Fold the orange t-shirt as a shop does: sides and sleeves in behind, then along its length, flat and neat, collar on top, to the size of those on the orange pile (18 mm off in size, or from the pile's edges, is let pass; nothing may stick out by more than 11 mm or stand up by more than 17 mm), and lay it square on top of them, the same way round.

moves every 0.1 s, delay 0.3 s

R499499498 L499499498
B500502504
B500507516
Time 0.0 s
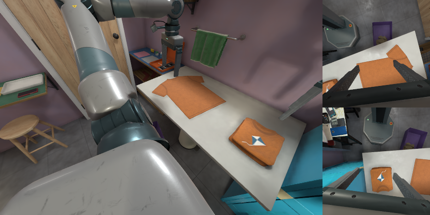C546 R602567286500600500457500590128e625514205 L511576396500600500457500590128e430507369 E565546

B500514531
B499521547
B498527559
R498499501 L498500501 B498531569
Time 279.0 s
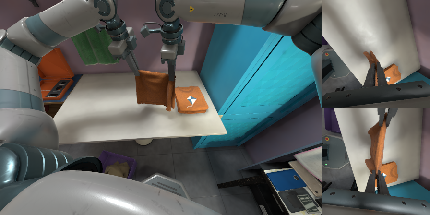C550 R510576356509598516525482595008e584511311 L469577367518597516525480595007e381538337 E518550

R465501484498505503500 L467501491498504502500
R466501485 L468501492498504502500
R467501486499504502500 L469501492498504502500
R468501487499504502500 L471501492498504502500
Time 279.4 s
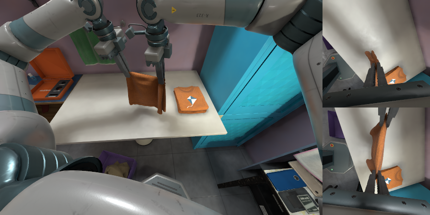C550 R499577351508599513530485594008e575511313 L458577364517598512530483594007e373540331 E518550

R470500488499504502500 L472501492499504502500
R472500488499503502500 L474500493499504502500
R473500488499503502500 L475500493499503502500
R476500489499503502500 L478500494499503502500
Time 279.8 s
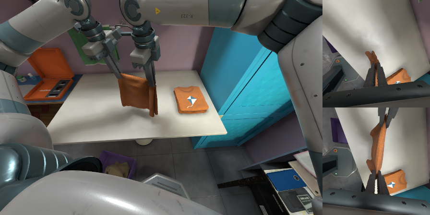C550 R488578347506599511535487593008e566511314 L448578362516598509535485593007e366542325 E518550

R483500492 L484500495499502501500
hold
hold
R500499498
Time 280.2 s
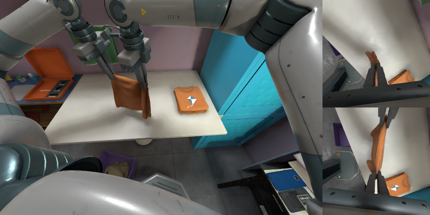C550 R480578344505599510538489592008e559512315 L441579361515599508538487592007e361543320 E518550

hold
hold
hold
hold
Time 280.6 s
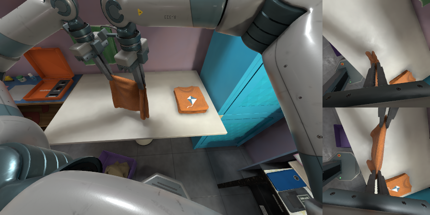C550 R478578344505599510538489592008e557512315 L439579360515599507539487591007e360544318 E518550

R502499498 L501498498
hold
hold
hold
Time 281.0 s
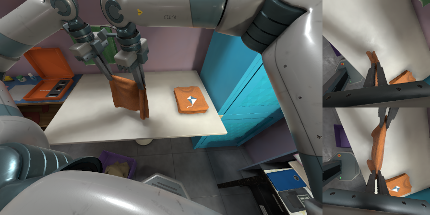C550 R478578344505599510538489592008e557512315 L439579360515599507539487591007e360544318 E518550

L501499498
hold
hold
hold
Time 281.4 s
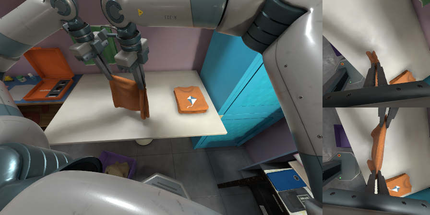C550 R478578344505599510538489592008e558512315 L439579360515599507539487591007e360543318 E518550

hold
hold
hold
hold
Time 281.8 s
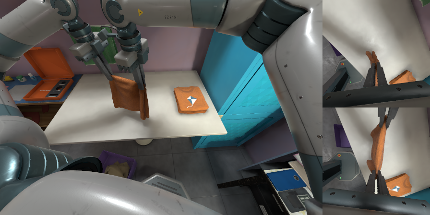C550 R478578344505599510538489592008e558512315 L439579360515599507539487591007e360543318 E518550

hold
hold
hold
hold
hold
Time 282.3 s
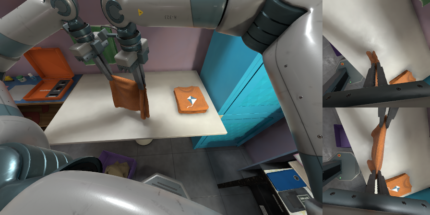C550 R478578344505599510538489592008e558512315 L439579360515599507539487591007e360544318 E518550

hold
R502499498
R503499497500501501500 L503499499500501500500 B501500502
R504499496 L505499498 B502500504
R506499496500502501500 L507499498500502500500 B504500507
R508499495500502500500 L509499498500502500500 B505500509
R510499494500503500500 L511498497500503500500 B507499512
R512499492500504500500 L514498496500504500500 B508499514
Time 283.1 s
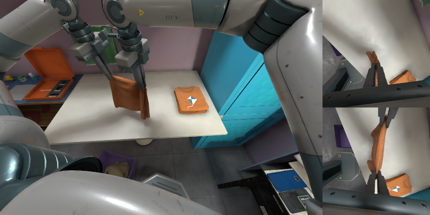C550 R479578343504599510539489592008e559512315 L440579360515599507539487591007e360544319 E518550

R514499490500504500500 L517498495500504500500e508495509 B509499516
R516499489500505500500 L519499495500505500500 B509500517
R516499488500505500500 L519499495500505500500 B510500519
R517499487500506500500 L521499494500505500500 B511499521
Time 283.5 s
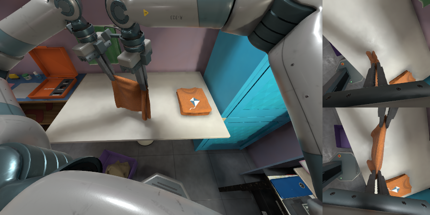C550 R481578342504599510541489590008e561511315 L443579360515599507542487590007e362543321 E518550

R518499486499506500500 L522499494500506500500 B512499522
R520499485499506500500 L524499493500506500500 B513499523
R521499484499506500500 L525498492500507500500 B514500524
R520499483500506500500 L525499491500507500500 B514499525
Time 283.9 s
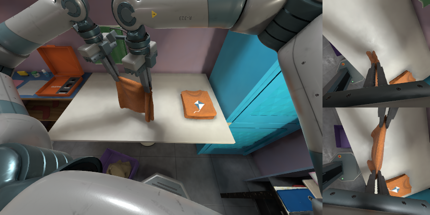C550 R486579339505599510546489588008e566510314 L448579359515599506546487588007e365542324 E518550

R520499482500507500500 L525499491500507500500 B514499525
R520498481500507500500e518492493 L526499490500507500500 B514499525
R521498481500507500500 L526498489500506500500 B514500525
R520499482499507500500 L525498489500506500500 B513500525
